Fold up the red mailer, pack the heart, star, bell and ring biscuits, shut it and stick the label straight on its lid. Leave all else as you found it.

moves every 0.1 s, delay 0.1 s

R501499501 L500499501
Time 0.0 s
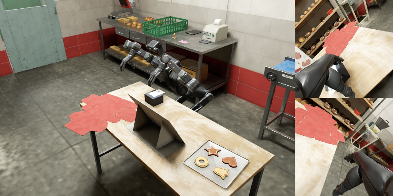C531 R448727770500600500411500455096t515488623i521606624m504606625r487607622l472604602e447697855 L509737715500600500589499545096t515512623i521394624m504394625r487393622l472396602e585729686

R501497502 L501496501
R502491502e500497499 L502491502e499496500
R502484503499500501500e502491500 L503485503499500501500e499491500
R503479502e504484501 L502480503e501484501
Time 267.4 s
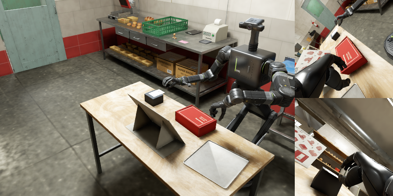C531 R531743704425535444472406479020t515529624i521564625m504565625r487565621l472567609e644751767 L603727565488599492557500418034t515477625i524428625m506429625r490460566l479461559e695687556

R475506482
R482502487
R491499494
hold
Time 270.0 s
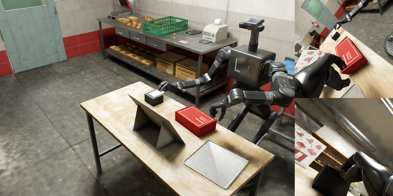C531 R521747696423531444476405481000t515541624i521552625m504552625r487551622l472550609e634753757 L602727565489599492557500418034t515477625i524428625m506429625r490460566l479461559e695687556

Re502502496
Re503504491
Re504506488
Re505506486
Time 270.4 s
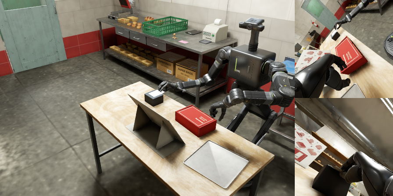C531 R521747696423531444476405481000t515541624i520552625m503552625r487551622l472550609e634754755 L603727565489599492557500418034t515477625i524428625m506429625r490460566l479461559e695687556

Re505506484
Re504506483
R502492501
R504480503e502499506
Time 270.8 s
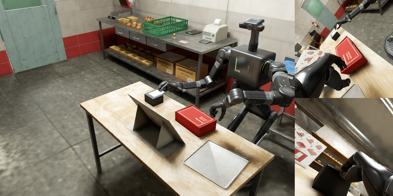C531 R521747696423531444476405481000t515541624i520552625m503552625r487551622l472550609e636756749 L602727565489599492557500418034t515477625i524428625m506429625r490460566l479461559e695687556

R508468504
R512460504
R517463491t502519492i500488495
R523472472500501500500
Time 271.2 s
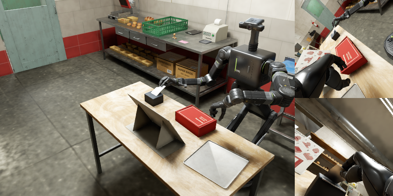C531 R524734697423531444475405481000t515542624i520552626m503552625r488546620l472550609e637755755 L602727565488599492557500418034t515477625i524428625m506429625r490460566l479461559e695687556

R528480457
R530483452500501500500
R530484452
R530484452500501499500
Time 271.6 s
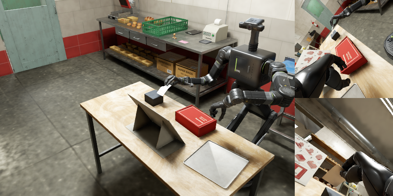C531 R535726681423531445475405481000t515542624i520552626m503552625r488546620l472550609e639755756 L603727565489599492557500418034t515477625i524428625m506429625r490460566l479461559e695687556

R530486452
R530488451e496505479
R530493451500500500500e501508471
R530496451501501500500
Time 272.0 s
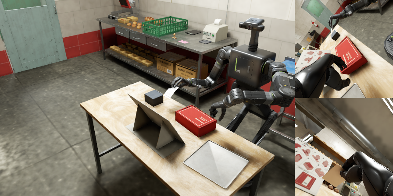C531 R547722661422532446474405482000t515542624i520552626m503552625r488546620l472550609e638757749 L603727565489599492557500418034t515477625i524428625m506429625r490460566l479461559e695687556

R531500451 L491499507
R530501451e511506463 L477497518
R530502451500501499500e502502470 L466496527
R529502452e492499475 L462495529
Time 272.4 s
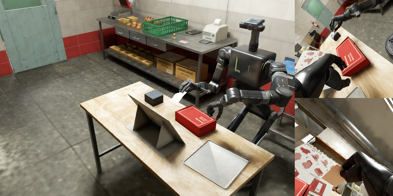C531 R561722638422533447473406481000t515542624i520552626m503552625r488546620l472550609e642761730 L595726571489599492557500418034t515477625i524428625m506429625r490460566l479461559e687687559

R529502453e487497476 L463496529
R530502452500500500500e481495475 L464496529
R531502451e478492472 L464496528
R531502451500501499500t501518493m501494497e477490469 L464496528
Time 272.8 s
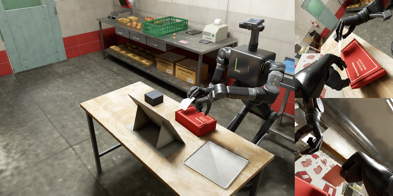C531 R572723620421533448472406481000t515542624i520552626m503552625r488546620l472550609e638760722 L581725580489599492557500418034t515477625i524428625m506429625r490460566l479461559e676686564

R523501464e482491474 L473496522
R511500484 L487497511
L498498503
hold
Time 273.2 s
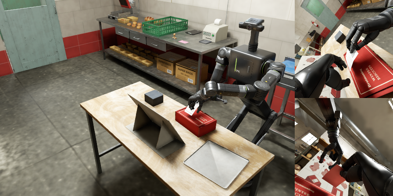C531 R579724608421534449471406482000t515542624i520552626m504552625r488546620l472550609e631757712 L572725587489599492557500418034t515477625i524428625m506429625r490460566l479461559e665684572

hold
R500499501
hold
L500499501
R500499501 L500499502
hold
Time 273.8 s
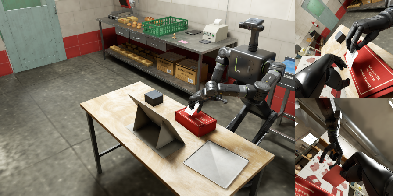C531 R579724608421534449471406482000t515542624i520552626m504552625r488546620l472550609e631757712 L572725587489599492557500418034t515477625i524428625m506429625r490460566l479461559e665684572

hold
R500501501
R501509500
R502518500501499500500 L500501503
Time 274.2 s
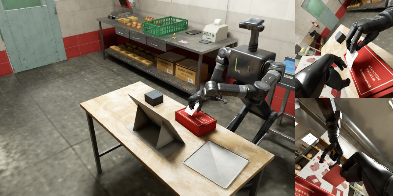C531 R579724608421534449471406482000t515542624i520552626m504552625r488546620l472550609e631757712 L572725587489599492557500418034t515477625i524428625m506429625r490460566l479461559e665684572

R504523502502499498500 L495513514
R506523504503500496500 L490526527e491511510
R508521506505501492500 L489535534e489515512
R508518507506500489500e505502505 L491535531e491516511
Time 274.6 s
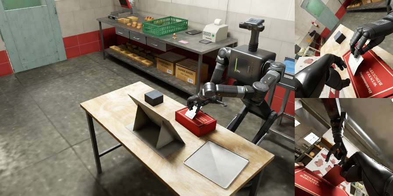C531 R581733608422538449469407479000t515542624i520552626m504552625r488546620l472550609e634758715 L570730592489599492557500418034t515477625i524428625m506429625r490460566l479461559e663687574

R506511505505500492500e499501504 L496523519
L499508508
L500499501
hold
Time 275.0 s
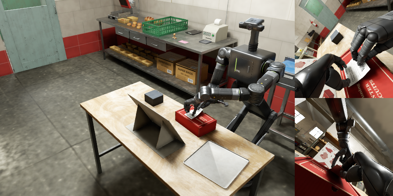C531 R583739610427549452460413473000t515542624i520552626m504552625r488546620l472550609e635758716 L567740601489599492557500418034t515477625i524428625m506429625r490460566l479461559e661691577

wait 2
R501499501
hold
R502499501
hold
